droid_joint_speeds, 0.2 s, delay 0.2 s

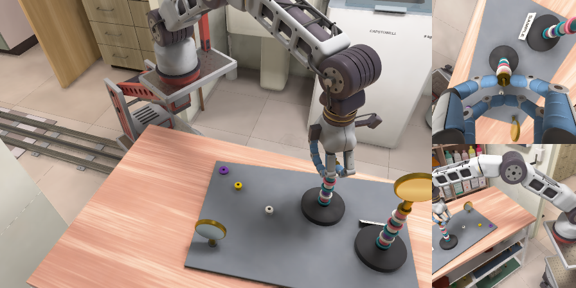R joints 7 51 54 1 75 24, 1000 -83 1033, 1 1 -100, 86 -51 0, 18, tips 19 -17 131, 18 17 130, -18 6 130, -18 -6 130. Torso joints 429. Base. Camera 1229 -546 1607, -57 41 -71, 64 76 -7

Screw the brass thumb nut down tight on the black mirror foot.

[0.00, 0.01, -0.02, 0.02, 0.05, 0.26, 0.98, 0.000, 0.000, 0.000, 0.000, 0.000, 0.000, 0.000, 0.000, 0.000, 0.000, 0.000, 0.000, 0.000, 0.000, 0.000, 0.00]
